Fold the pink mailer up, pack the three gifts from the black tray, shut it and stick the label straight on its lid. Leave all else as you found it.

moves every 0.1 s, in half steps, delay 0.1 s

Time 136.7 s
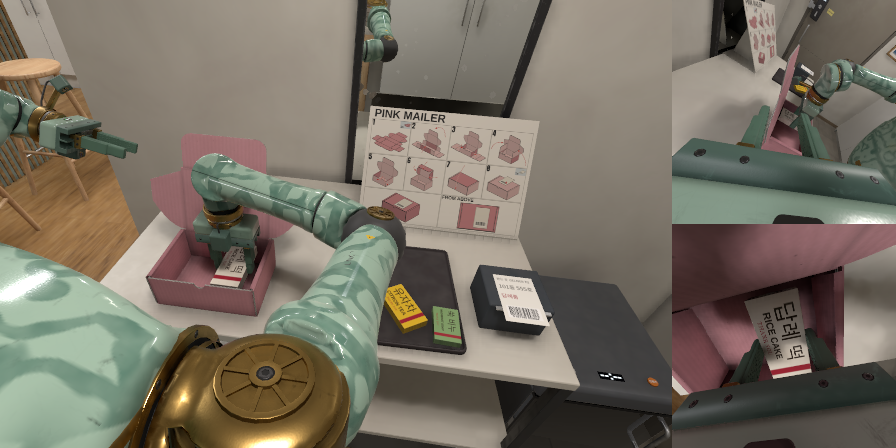C540 R454642378501600499599499488056e518586343 L401590409596529498506472404040e327595345

R500536500
R500524497
R501512498
R501508498500500500510
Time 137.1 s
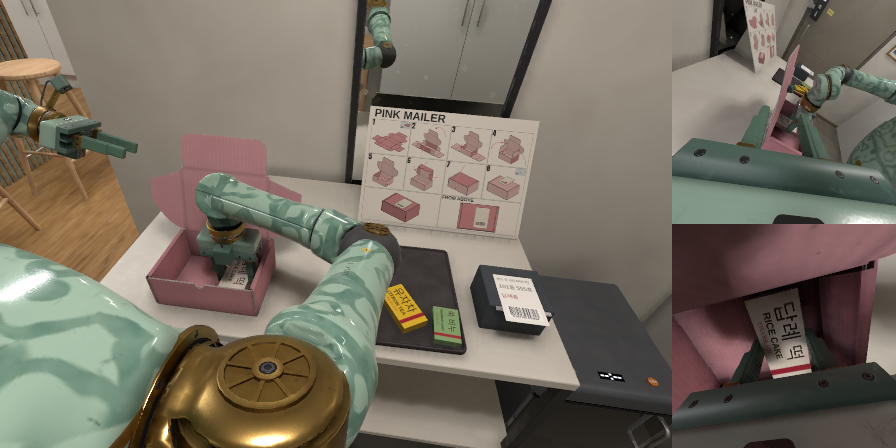C540 R454649378501600500599499488056e517592342 L401590409596529498506472404040e327595345

R500504500500500500508
hold
hold
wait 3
R501452498
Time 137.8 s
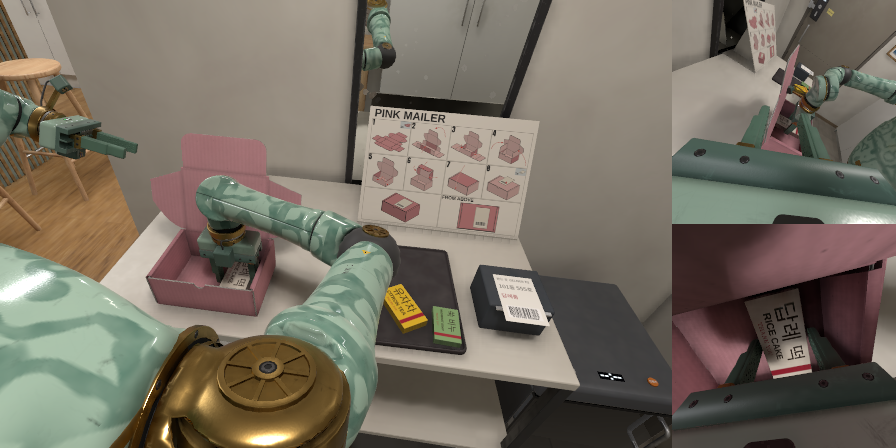C540 R454650378501600500599499488064e516593342 L401590409596529498506472404040e327595345

R501406498
R502392497
R507406497
R531434498
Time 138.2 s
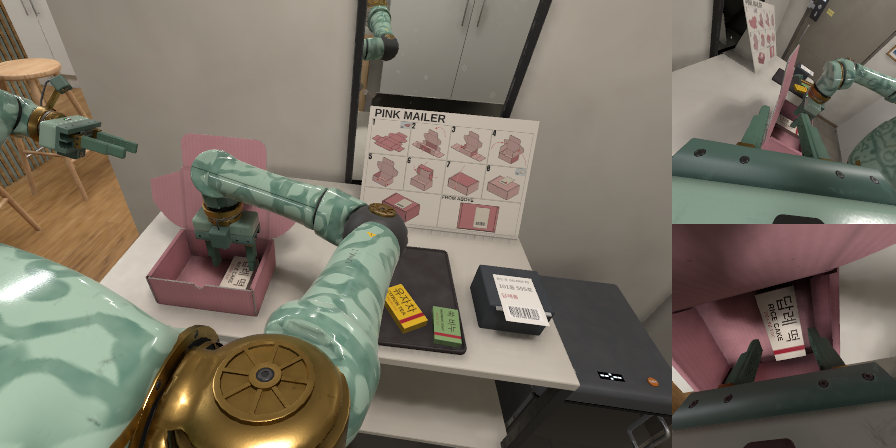C540 R454635378500600500599500488064e518583344 L401590409596528498506472404040e327595345

R564466497e551484480
R604482496e581500460
R637488495
R650492490
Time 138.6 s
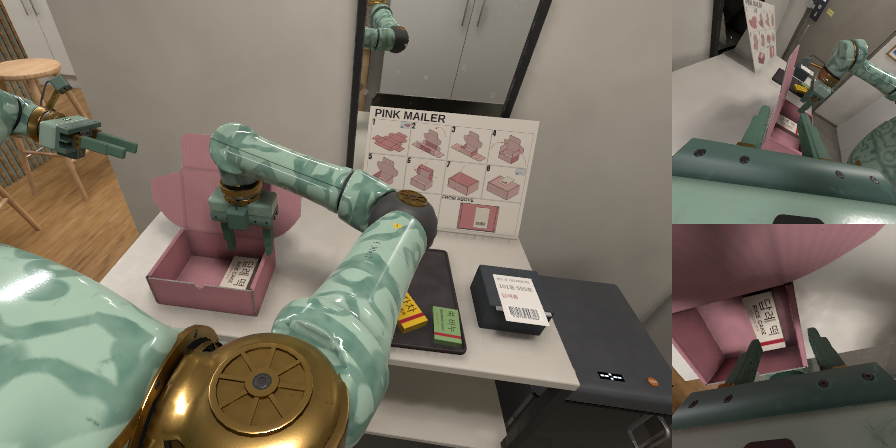C540 R467626378500600500599500488064e529577340 L401590409596528498506472404040e327595345

R648494486500500500510
R640496481500492500500
R632500475498482499500e569510419
R630504468498470499500
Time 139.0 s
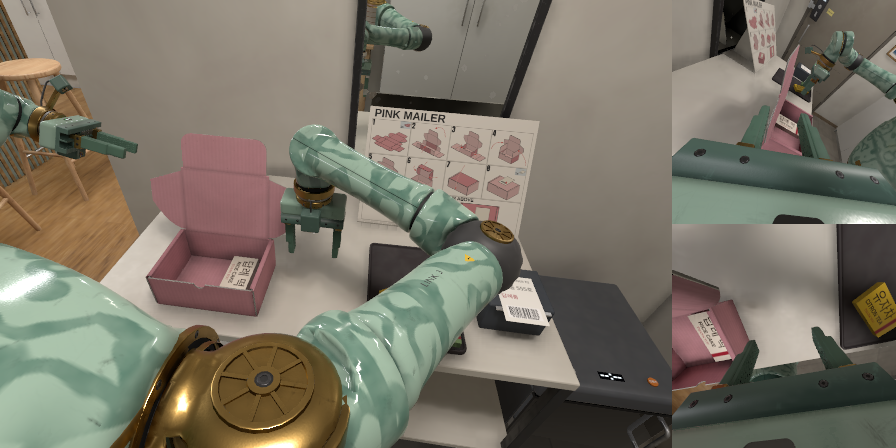C540 R498624375500600501600500490074e550577324 L401590409596528498506472404040e327595345

R630504461498460499500
R622504458500456500500
R611504459500454500500
R592504465500460497500
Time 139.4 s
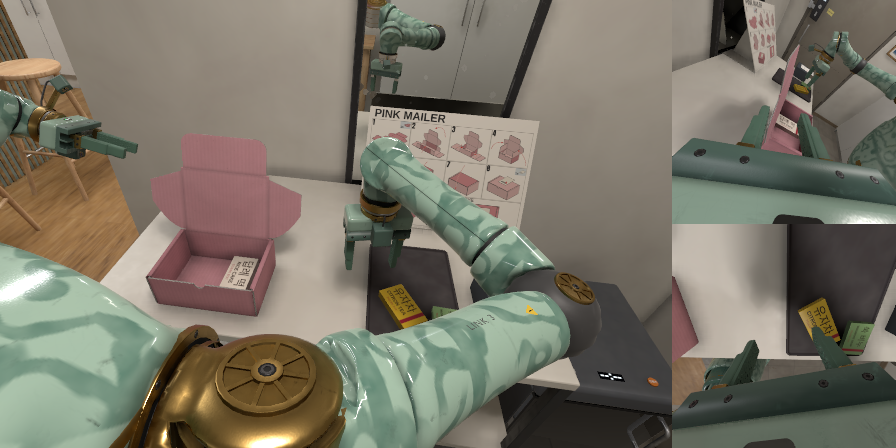C540 R525625368499600500599501517074e562578305 L401590409596529498506472404040e327595345

R570504474500470497500
R538502485501484498500
R514500495
hold
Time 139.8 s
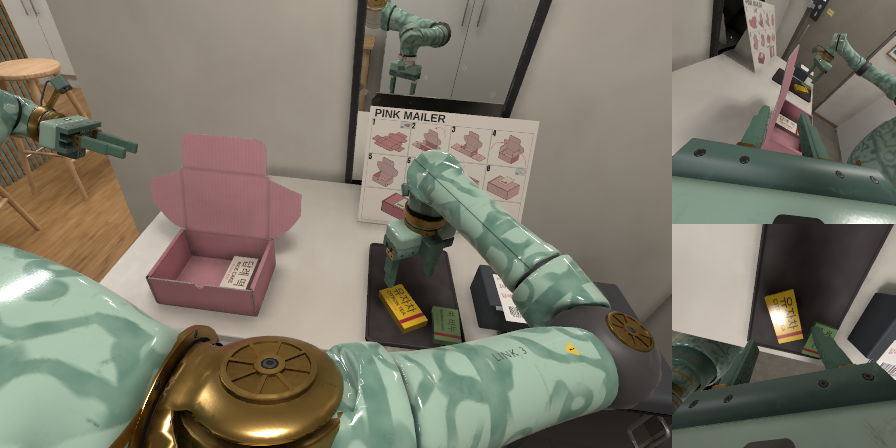C540 R541626362500600500592500539074e566577295 L401590409596529498506472404040e327595345

hold
R498524499
R500548497
R501562498
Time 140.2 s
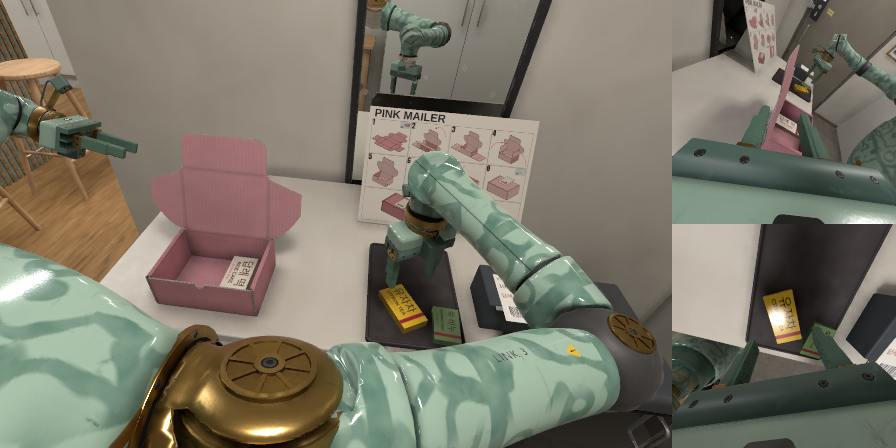C540 R541628362500600500592500539074e566578294 L401590409596529498506472404040e327595345

R500560500
R500552500
R500542500500500500500
R500532497
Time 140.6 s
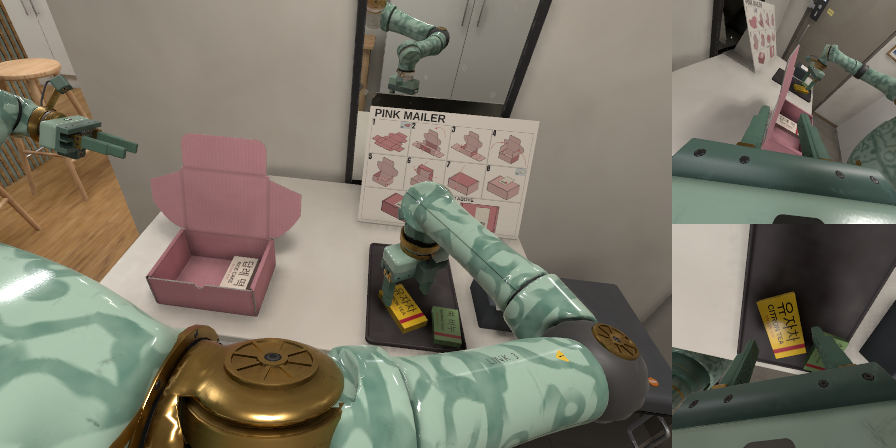C540 R541641362500600500592500539074e565583294 L401590409596529498506472404040e327595345

R500524497
R500520500
R500516500
R500512500
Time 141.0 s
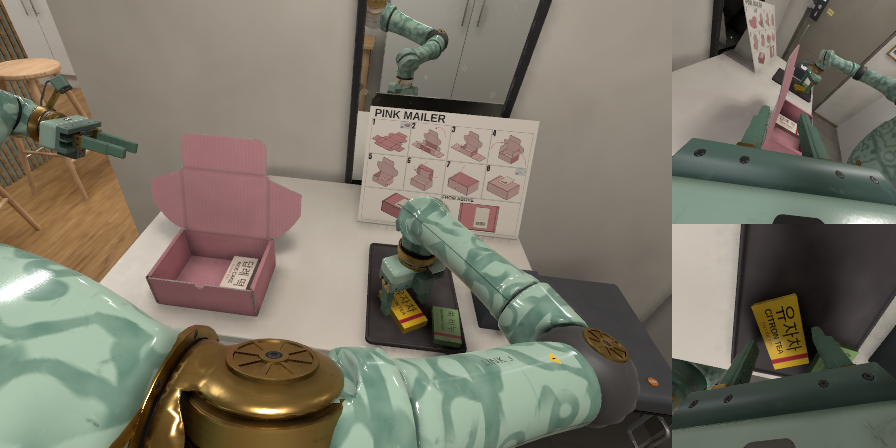C540 R541647362500600500592500539074e565585294 L401590409596529498506472404040e327595345

R500508497
hold
hold
R500498500
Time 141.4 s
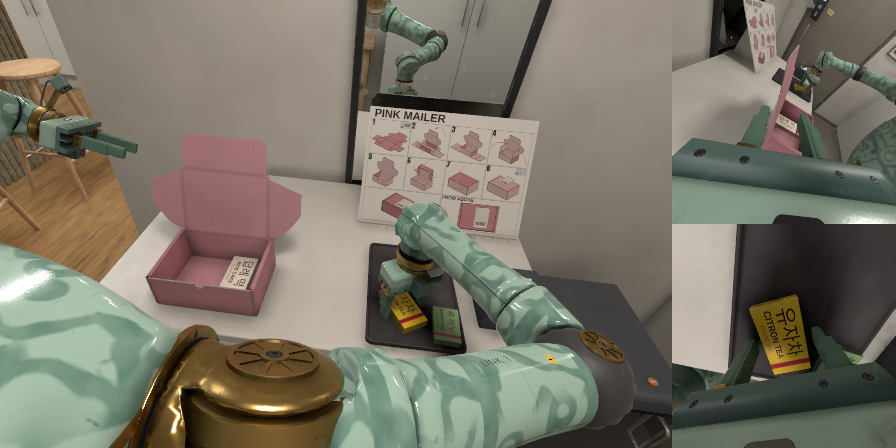C540 R541649362500600500592500539074e565586294 L401590409596529498506472404040e327595345

R500498500500500500475
hold
hold
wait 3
R494480501
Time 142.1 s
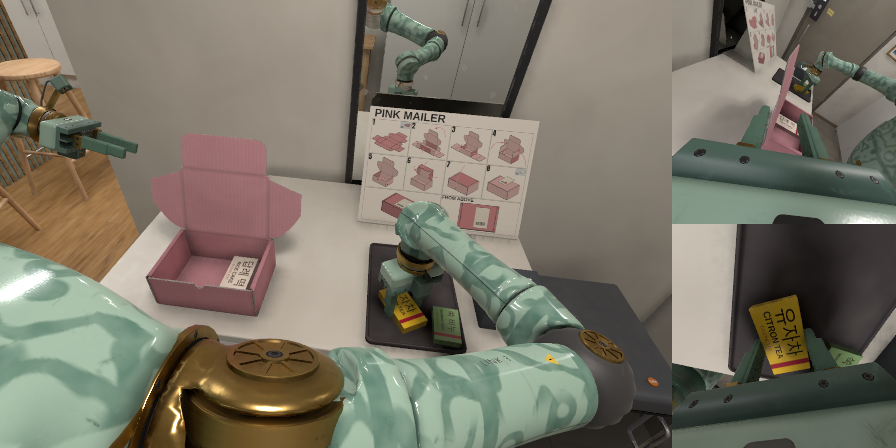C540 R541649362500600500592500539053e565586294 L401590409596529498506472404040e327595345

R487460501
R482448501
R473444503
R456444505500508500500
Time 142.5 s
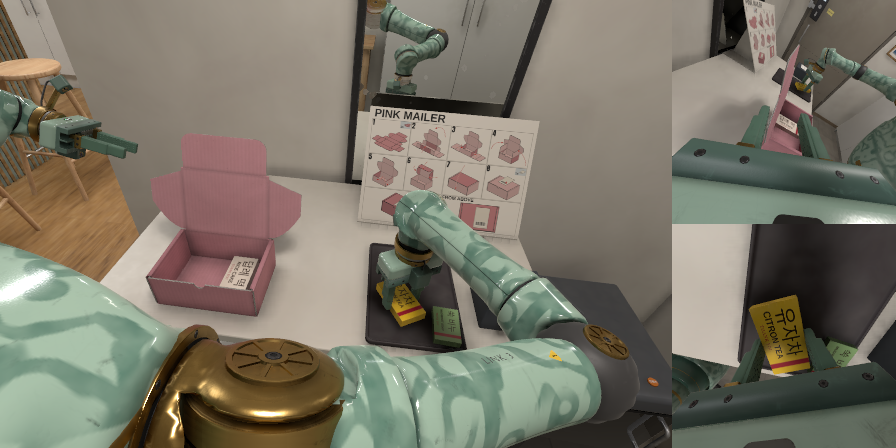C540 R539642362500600500592500539053e565584295 L401590409596529498506472404040e327595345

R435446507500518500500
R409448510499530502500
R390450512499538502500
R376460514500538500500
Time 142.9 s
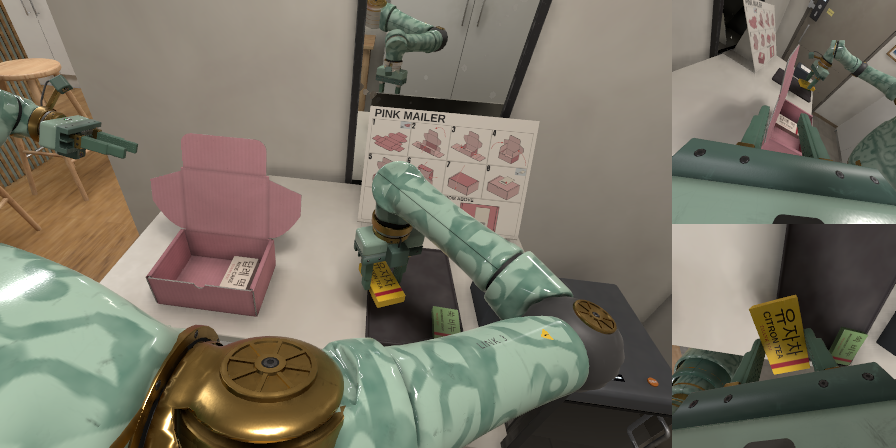C540 R525630364500600500596500526053e563581302 L402590409596529498506472404040e327595345

R367472517500534500500
R357486520500526500500
R344496525499520502500e412498604
R324504531500516503500e384502609
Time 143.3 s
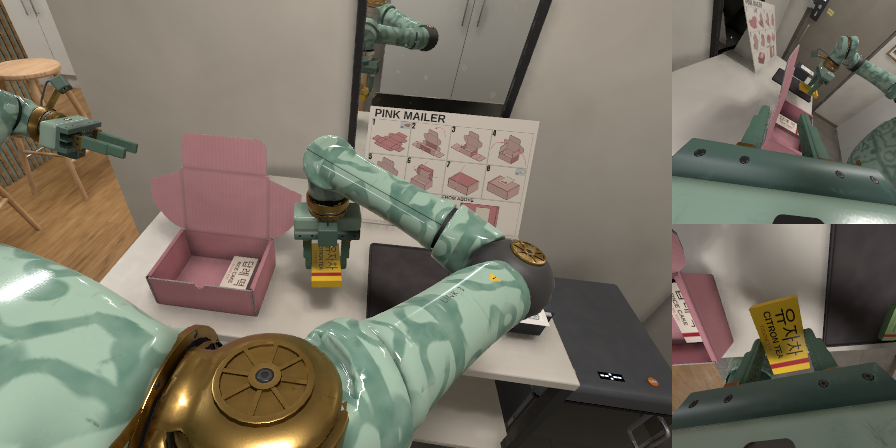C540 R497625368501600500600499502053e552577321 L401590409596529498506472404040e327595345

R314506535502514501500e360502604
R314506538502510501500e348500587
R325506536502508501500e347502564
R352506531503508502500
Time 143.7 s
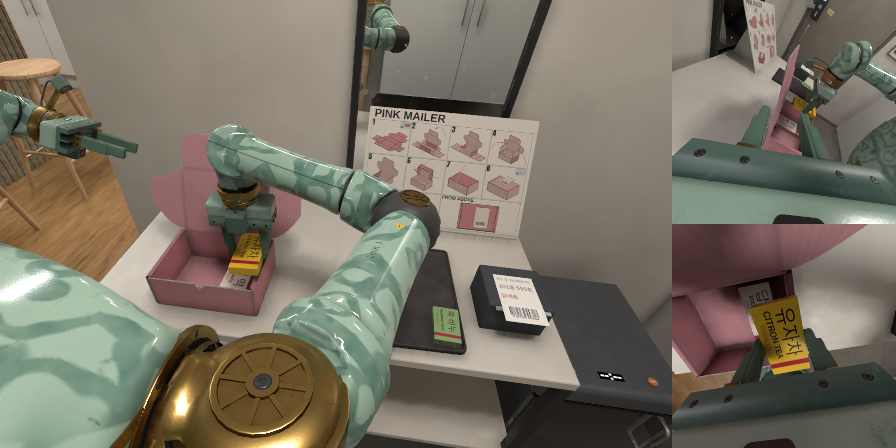C540 R459626375501600499600498492053e523577343 L401590409596529498506472404040e327595345

R388504522502506504500
R439502513502504504500
R481500506
hold
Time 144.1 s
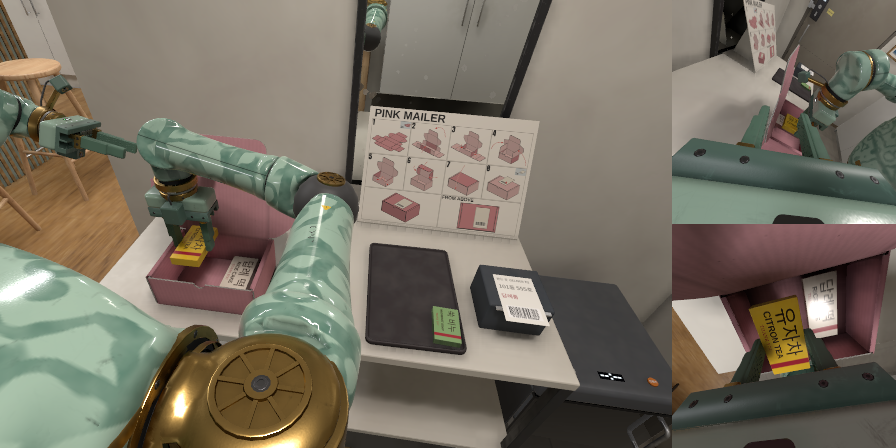C540 R435627380501600499599499488053e500576349 L401590409596529498506472404040e327595345

hold
hold
hold
R501524498
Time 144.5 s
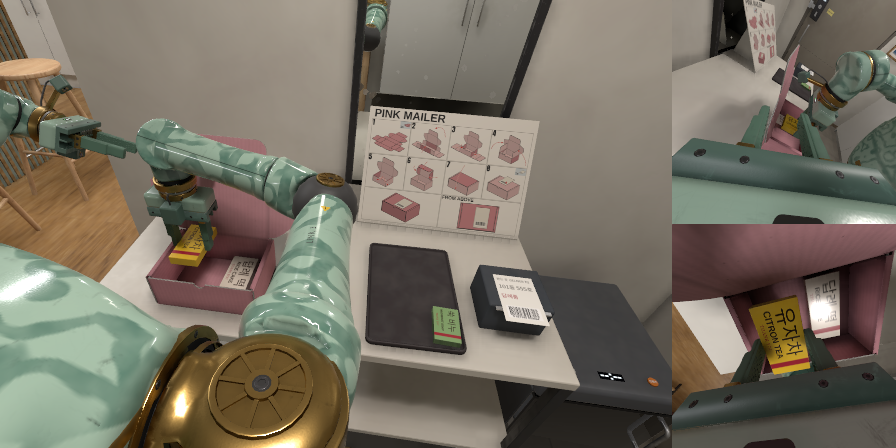C540 R435627380500600500599500488053e500577349 L401590409596529498506472404040e327595345

R501550498
R500566500
R500570500
R501564498
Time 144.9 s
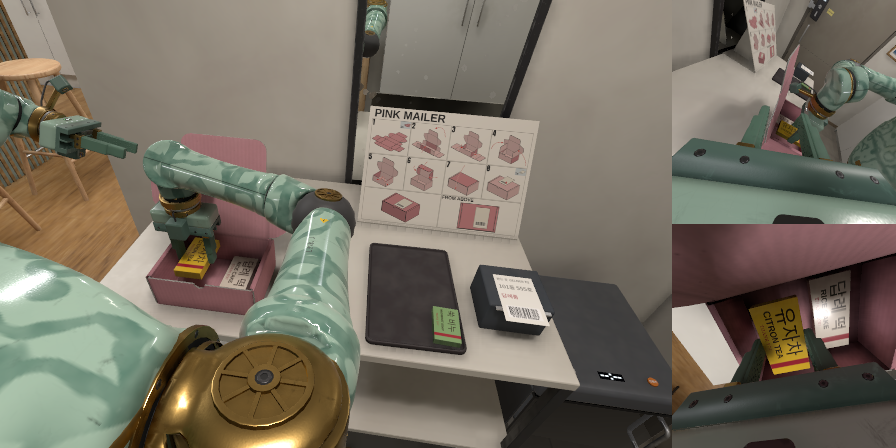C540 R435638380500600499599500487053e500583348 L401590409596529498506472404040e327595345

R501552498
R500534500e497530490
R501522498
R501514498
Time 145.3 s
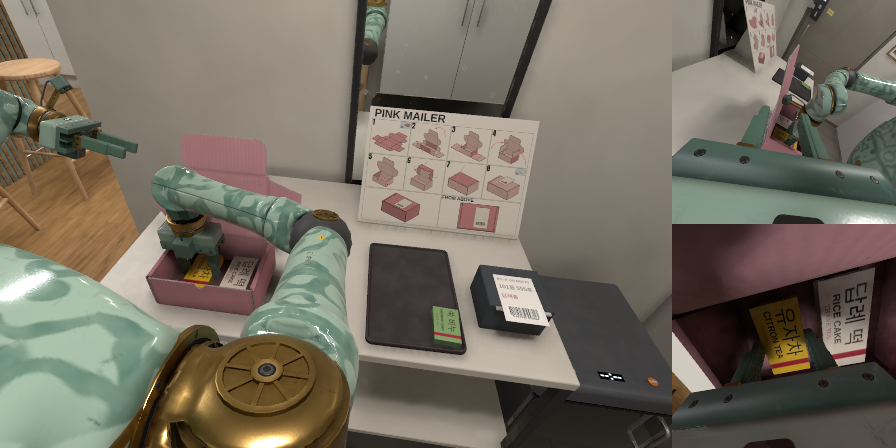C540 R435648380500600500599500488053e499591346 L401590409596529498506472404040e327595345

R500510500500500500510
R498504499500500500509
hold
hold
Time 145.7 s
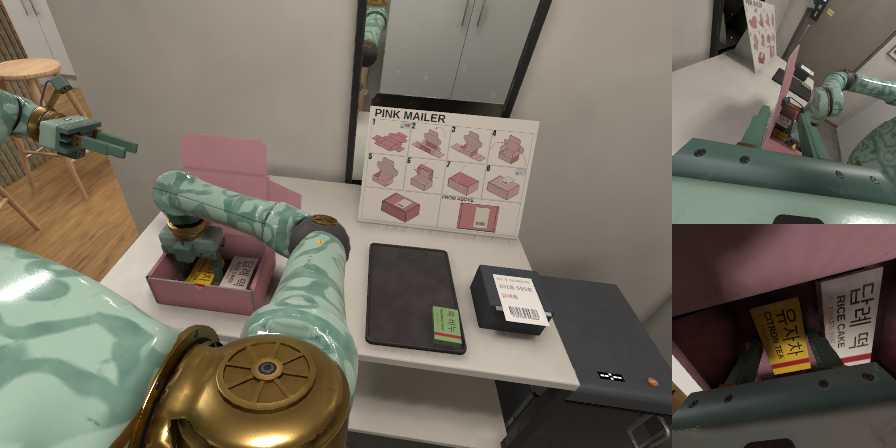C540 R435650380500600500599500488062e498592346 L401590409596529498506472404040e327595345

hold
hold
R501452498
R503406500
R503390500
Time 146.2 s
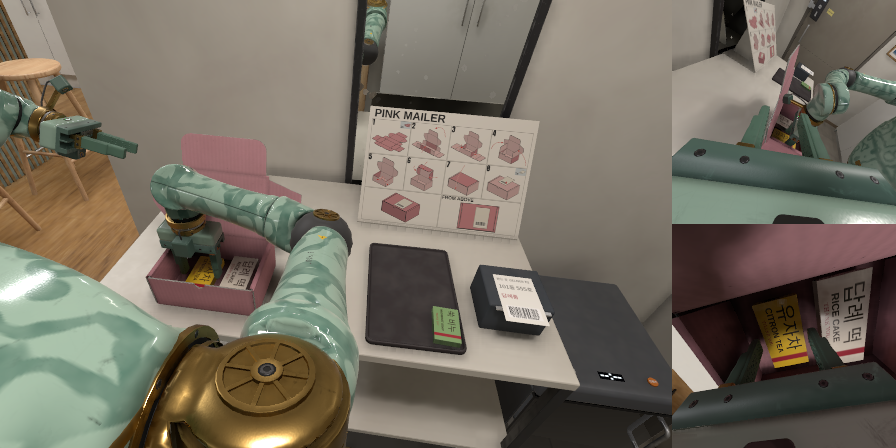C540 R435644380500600500599500487062e499590346 L401590409596529498506472404040e327595345

R510404497
R548436495
R596466493
R663482490e640498461
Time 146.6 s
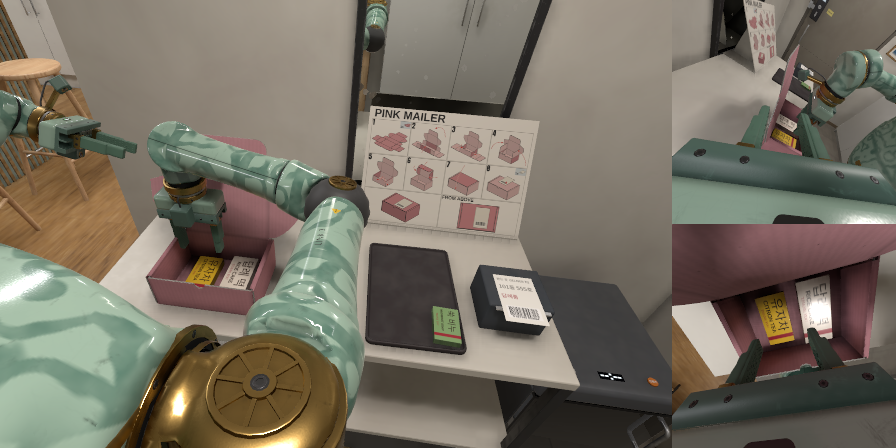C540 R442627380500600500599500488062e504577349 L401590409596528498506472404040e327595345

R709486484e672506430
R725492480e668506405
R714494477498500499507e642502393
R692496471e615500393
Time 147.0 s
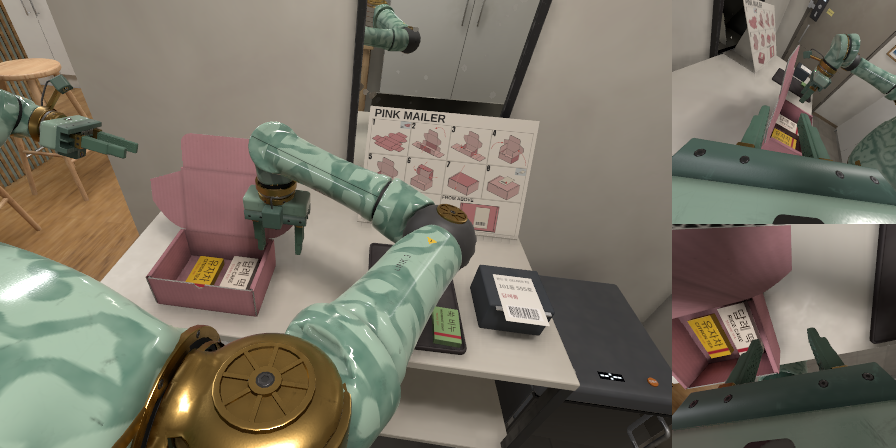C540 R484625377499600501599501488065e537578335 L402590409596529498506472404040e327595345

R669500465498502499500e591500395
R661502456
R655504450498502499500
R650504443
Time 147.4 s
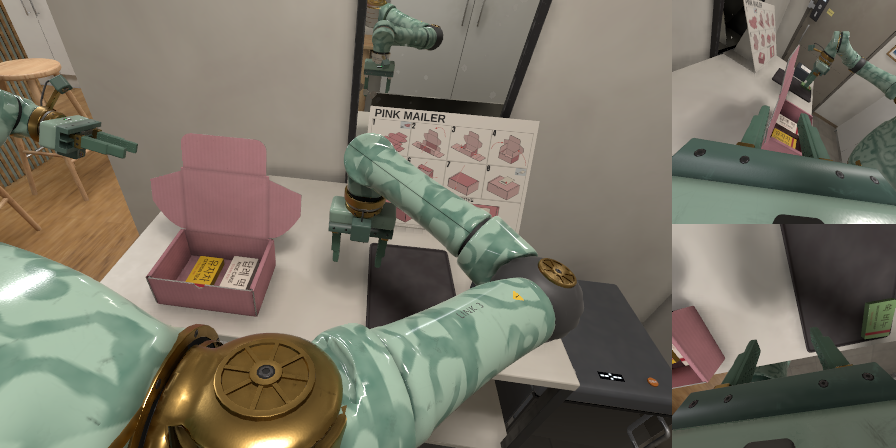C540 R520625369499600500599501487069e558578312 L401590409596529498506472404040e327595344

R641504442500504497500
R628504442500504497500
R612502448
R591502457498502499500
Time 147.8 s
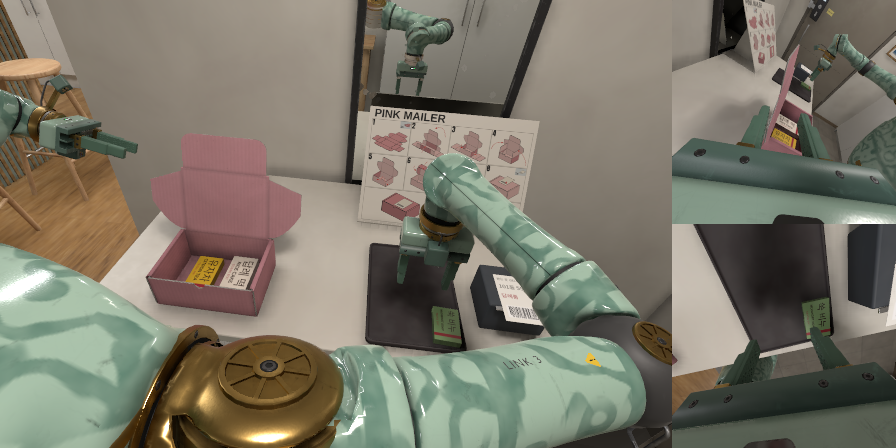C540 R549626358500600500599500485069e568574290 L401590409596529498506472404040e327595345

R568502468
R539500481500502500500
hold
hold
